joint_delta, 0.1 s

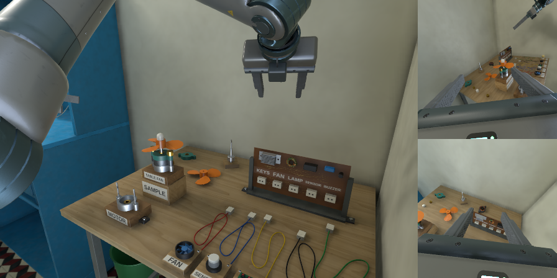R joints 130 -1 94 125 -71 -88 60, 498 -603 373, 80 -16 -58, -18 -98 2, 75. L joints 47 34 -25 113 -85 60 -25, 619 52 310, 25 -95 -20, -97 -25 -3, 128. Torso joints 678. Base. Camera -120 -515 463, 94 13 -33, 13 -99 -1

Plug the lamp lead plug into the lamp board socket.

R441539501459471560572487 B500500500
